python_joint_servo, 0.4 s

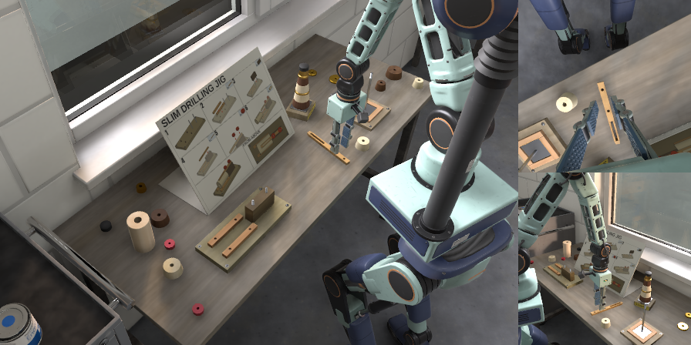R joints 1 30 8 135 -15 15 10, 361 35 53, 0 0 -100, -16 99 0, 31. Torso joints 343. Base. Camera -482 812 1135, 59 -35 -73, -51 -86 0
arm.servo_j([0.021, 0.526, 0.136, 2.359, -0.254, 0.268, 0.180])
arm.gripper.move(0.031)
torso.move(0.343)
base.move(0.000, 0.000, 0.000)

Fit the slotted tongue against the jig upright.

arm.servo_j([0.003, 0.554, 0.118, 2.355, -0.263, 0.243, 0.190])
